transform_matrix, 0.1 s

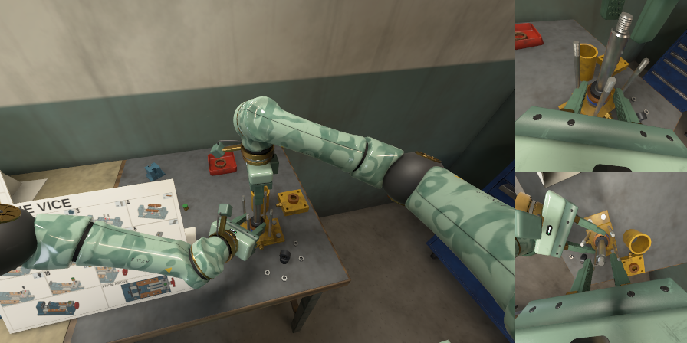R 479 -97 200, -1 1 -100, 100 -7 -1, 32. L 466 -82 97, 62 -63 -47, -71 -70 0, 48. Base. Head -13 44. Camera 127 -19 621, 71 -16 -69, -22 -98 0
right matrix: 0.067 0.998 -0.009 0.479 0.998 -0.067 0.008 -0.097 0.007 -0.009 -1.000 0.200; gripper: 0.032
left matrix: 0.330 -0.709 0.623 0.466 -0.333 -0.705 -0.626 -0.082 0.883 -0.001 -0.469 0.097; gripper: 0.048
base: 0.000 0.000 0.000
head: -0.221 0.760

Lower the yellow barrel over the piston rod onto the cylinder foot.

right matrix: 0.248 0.969 -0.008 0.486 0.969 -0.248 0.009 -0.099 0.007 -0.011 -1.000 0.219
left matrix: 0.324 -0.709 0.626 0.434 -0.331 -0.705 -0.627 -0.050 0.886 -0.004 -0.463 0.121
